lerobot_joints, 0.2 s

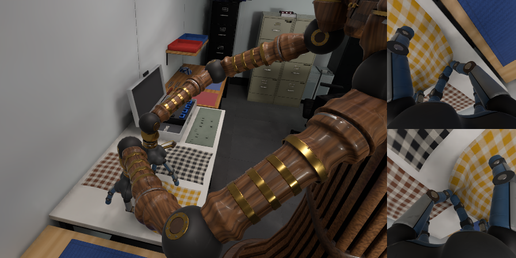R joints 26 62 -103 84 63 -75 -25, 661 -29 892, 1 1 -100, 1 100 1, 0, tips 0 -10 180, 116 0 177, 0 9 180, -116 0 177. L joints 40 56 -99 89 55 -82 -36, 662 140 892, 1 0 -100, 1 100 0, 0, tips 0 9 180, 116 0 177, 0 -9 179, -115 0 177. Torso joints 534. Base. Camera 363 699 1640, 14 -84 -53, -98 -20 6
{"right_j1.pos": 25.6, "right_j2.pos": 62.5, "right_j3.pos": -102.8, "right_j4.pos": 83.8, "right_j5.pos": 62.7, "right_j6.pos": -75.1, "right_j7.pos": -24.7, "right_grip.pos": 0, "right_thumb_x.pos": 0.0, "right_thumb_y.pos": -10.1, "right_thumb_z.pos": 180.0, "right_index_x.pos": 115.7, "right_index_y.pos": 0.0, "right_index_z.pos": 177.3, "right_middle_x.pos": -0.1, "right_middle_y.pos": 8.8, "right_middle_z.pos": 179.6, "right_ring_x.pos": -115.7, "right_ring_y.pos": 0.1, "right_ring_z.pos": 177.2, "left_j1.pos": 40.2, "left_j2.pos": 56.2, "left_j3.pos": -98.9, "left_j4.pos": 89.1, "left_j5.pos": 55.4, "left_j6.pos": -81.7, "left_j7.pos": -36.4, "left_grip.pos": 0, "left_thumb_x.pos": 0.0, "left_thumb_y.pos": 8.9, "left_thumb_z.pos": 179.8, "left_index_x.pos": 115.6, "left_index_y.pos": 0.0, "left_index_z.pos": 176.6, "left_middle_x.pos": -0.2, "left_middle_y.pos": -9.1, "left_middle_z.pos": 179.4, "left_ring_x.pos": -115.0, "left_ring_y.pos": 0.0, "left_ring_z.pos": 177.1, "t1.pos": 534.2, "forward.pos": 0.0, "left.pos": 0.0, "turn_left.pos": 0.0}

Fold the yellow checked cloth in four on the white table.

{"right_j1.pos": 26.8, "right_j2.pos": 63.0, "right_j3.pos": -103.0, "right_j4.pos": 87.3, "right_j5.pos": 62.7, "right_j6.pos": -76.8, "right_j7.pos": -22.9, "right_grip.pos": 0, "right_thumb_x.pos": 0.0, "right_thumb_y.pos": 13.2, "right_thumb_z.pos": 165.0, "right_index_x.pos": 116.1, "right_index_y.pos": 0.0, "right_index_z.pos": 177.2, "right_middle_x.pos": 0.0, "right_middle_y.pos": -22.5, "right_middle_z.pos": 157.6, "right_ring_x.pos": -115.2, "right_ring_y.pos": 0.2, "right_ring_z.pos": 176.6, "left_j1.pos": 41.5, "left_j2.pos": 56.9, "left_j3.pos": -99.6, "left_j4.pos": 92.5, "left_j5.pos": 55.9, "left_j6.pos": -83.3, "left_j7.pos": -34.8, "left_grip.pos": 0, "left_thumb_x.pos": 0.0, "left_thumb_y.pos": -14.2, "left_thumb_z.pos": 164.9, "left_index_x.pos": 115.2, "left_index_y.pos": 0.0, "left_index_z.pos": 176.7, "left_middle_x.pos": -0.1, "left_middle_y.pos": 22.6, "left_middle_z.pos": 156.6, "left_ring_x.pos": -115.1, "left_ring_y.pos": 0.0, "left_ring_z.pos": 177.0, "t1.pos": 535.2, "forward.pos": 0.0, "left.pos": -0.2, "turn_left.pos": 0.0}
